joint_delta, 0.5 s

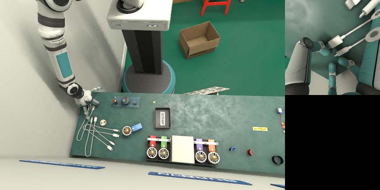R joints 28 58 97 1 24 65, 525 -243 799, 0 0 -100, -7 -100 0, 30, tips 0 -23 132, 113 -37 129, 13 18 132, -14 18 132, -113 -36 129. Torso joints 783. Base. Camera 775 255 1681, -36 -18 -92, -16 98 -13

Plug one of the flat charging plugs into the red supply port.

R489521448499531512501t500500500i499500500m500501501r500501500l500500499 B500500500
